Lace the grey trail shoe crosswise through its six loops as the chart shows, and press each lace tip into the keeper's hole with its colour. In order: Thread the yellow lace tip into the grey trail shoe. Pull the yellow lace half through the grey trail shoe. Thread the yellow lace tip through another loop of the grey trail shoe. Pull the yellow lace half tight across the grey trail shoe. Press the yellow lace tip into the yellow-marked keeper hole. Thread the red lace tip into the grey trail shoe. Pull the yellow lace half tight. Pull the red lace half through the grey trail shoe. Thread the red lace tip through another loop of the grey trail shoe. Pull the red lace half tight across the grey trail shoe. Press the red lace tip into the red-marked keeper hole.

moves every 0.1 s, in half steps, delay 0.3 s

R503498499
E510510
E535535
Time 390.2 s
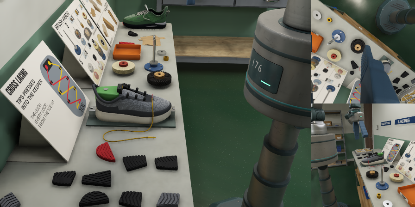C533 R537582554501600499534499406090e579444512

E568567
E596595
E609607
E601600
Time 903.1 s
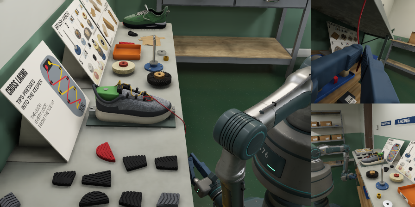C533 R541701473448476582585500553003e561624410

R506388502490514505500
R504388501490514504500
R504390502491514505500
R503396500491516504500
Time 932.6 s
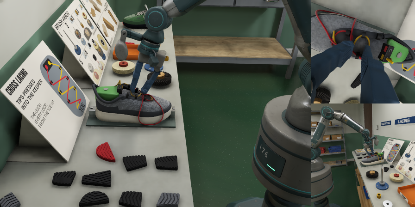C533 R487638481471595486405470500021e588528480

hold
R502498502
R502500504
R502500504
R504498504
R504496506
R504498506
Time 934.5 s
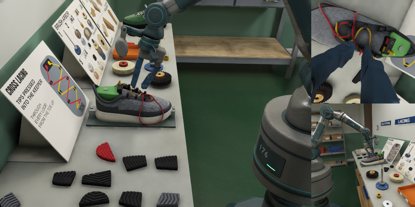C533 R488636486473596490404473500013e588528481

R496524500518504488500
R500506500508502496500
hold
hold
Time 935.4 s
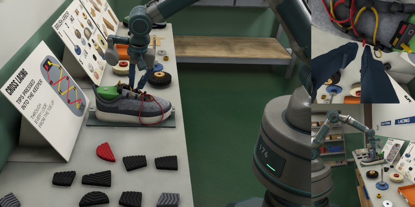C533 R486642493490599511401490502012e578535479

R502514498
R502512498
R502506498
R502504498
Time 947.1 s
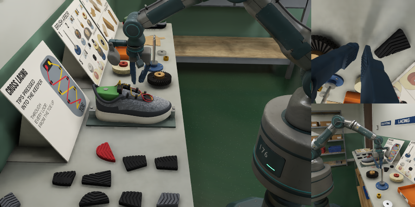C533 R485655531500598517400500500011e567548496

R530434428482500500500
R530438426482500500500
R526452424484500498500
R524468420486500498500
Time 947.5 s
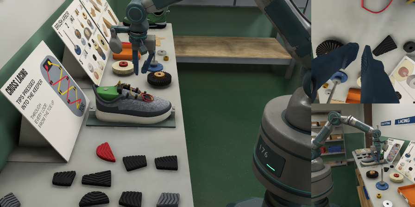C533 R489641521499600509400499500011e574541493

R520484416488500500500
R520494412490500500500
R520498412490500500500
R518500420490500500500
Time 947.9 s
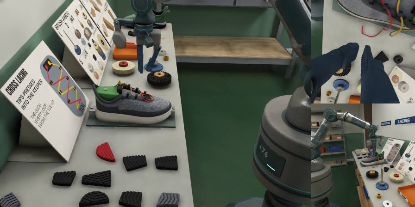C533 R494632505500600498400500500011e581534488

R512500450
hold
hold
hold
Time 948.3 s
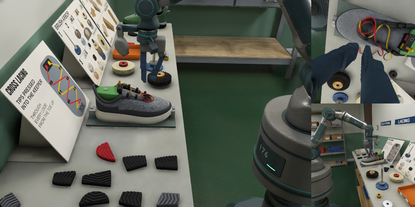C533 R498632488500600492400500500011e585530482

R498500494524500508500
R496502490546500514500
R496498484546500516500
R496498490536500514500
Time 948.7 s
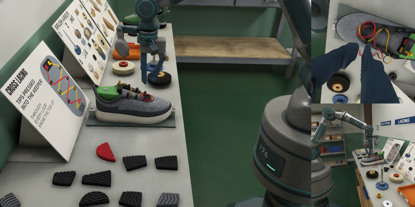C533 R498633488499600494400499500011e585530481

R496500496530500512500
R498498494530500512500
R498498492530502511500
R498498490530502511500
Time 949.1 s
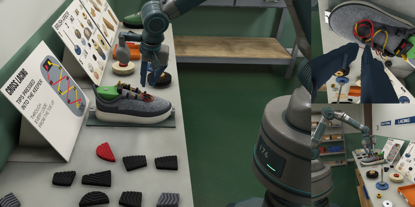C533 R496634485489596524401489498011e588528473

R498498492530500509500
R500498492531500510500
R500500492541502514500
R497498488554502518500
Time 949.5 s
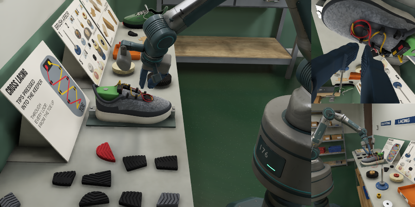C533 R496634484483589543402483497011e588528467

R494498485558502520500
R496496484555500520500
R498496490537500513500
hold
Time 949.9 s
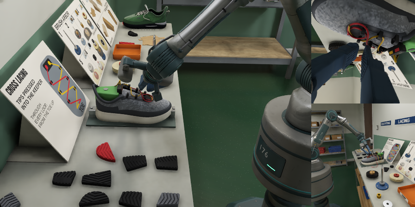C533 R495634482474566571404474489011e584531459

hold
hold
hold
hold
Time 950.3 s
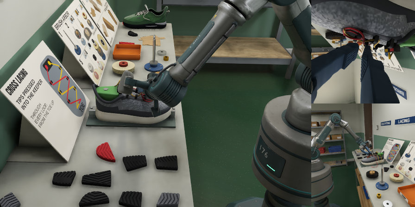C533 R494634480469547583406469483011e578538451

hold
R501498502
hold
R503498501
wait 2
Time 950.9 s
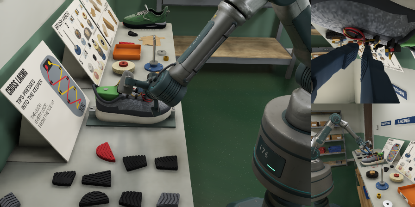C533 R494634481470547583406469483011e578538451

R501506504
R500514506
R498516507
R499512504
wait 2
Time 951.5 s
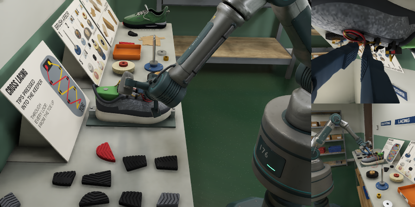C533 R493635481470547583406469483011e577539451

hold
hold
hold
R500500500
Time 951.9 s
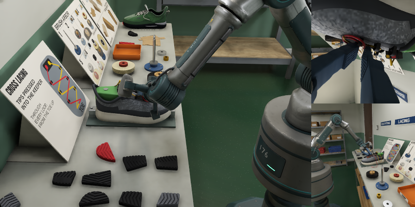C533 R493637482470547583406469483011e576539451

hold
hold
R503498501
hold
hold
R502498499500500500489
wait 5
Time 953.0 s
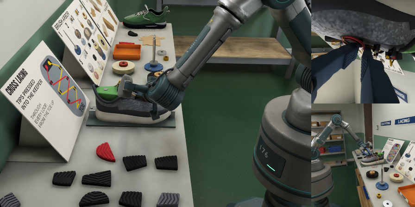C533 R493638482470547583406469483011e576540451

hold
R499496498
hold
hold
hold
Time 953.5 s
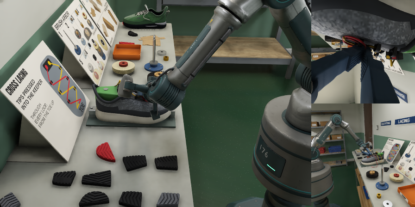C533 R493638482470547583406469483000e576540451

R504494499
R508490497
R508486497
R508486497
R505488496
R505488496
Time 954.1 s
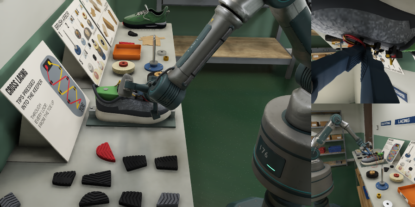C533 R494637481470547583406469483000e576539451

hold
hold
R503498501
hold
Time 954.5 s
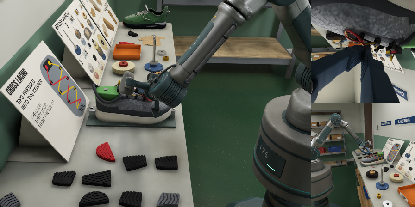C533 R494634481470547583406469483000e578538451

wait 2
R510496492498504488500
R520496483497506473500
R523500479495508470500
R525504481496508472500
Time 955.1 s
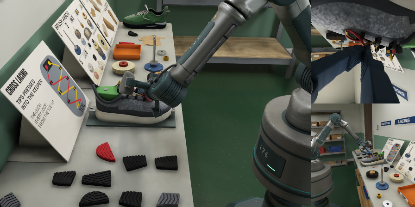C533 R495634481470547583406470483000e578538451

R526506484496506474500
R527508486496506474500
R528508488498506476500
R525508487497506478500
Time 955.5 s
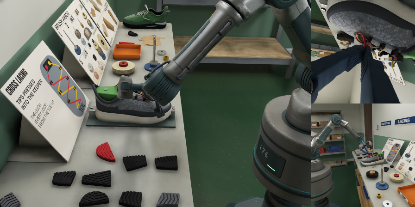C533 R499635477484554583401488489000e577539450

R517506492498504486500
R507500497
hold
hold
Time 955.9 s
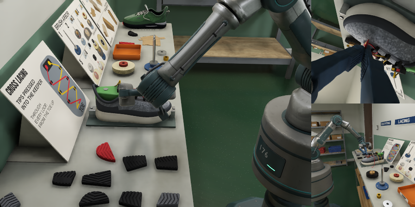C533 R504637473499557582401508493000e575541448

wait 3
R503478505
R503458507
R501448508
R496452509
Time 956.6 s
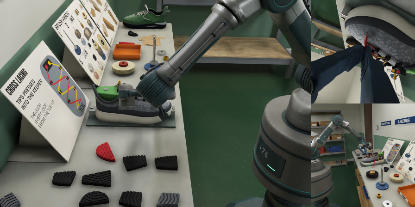C533 R505637473499558582401509493000e575542448

R490452510493496495500
R484454509486492489500
R476456509482488488500
R468462506483488487500
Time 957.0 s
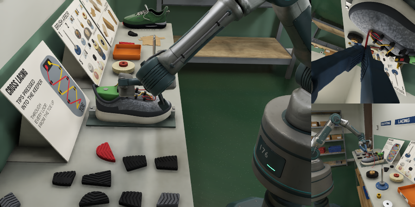C533 R504628475499558582401509493000e579538450

R462472501482490489500
R455482496485490489500
R451486495484488490500
R453488494485490490500
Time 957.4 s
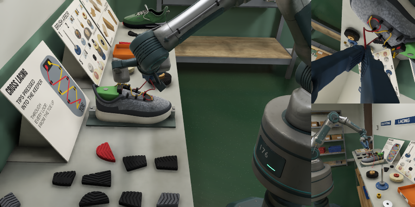C533 R499619476499567574403516484000e581535455

R473492497492494494500
hold
R503496499499498502500
hold
